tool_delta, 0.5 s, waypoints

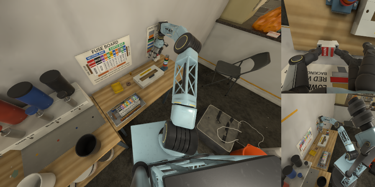R 195 657 980, -2 100 -2, -71 -3 -71, 37, tips 0 -31 175, 30 111 167, 0 29 177, -30 112 166. Camera 757, 0 83 55, 100 0 0

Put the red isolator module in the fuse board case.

R508533387501501493485t500538482i500484508m500445468r500486508
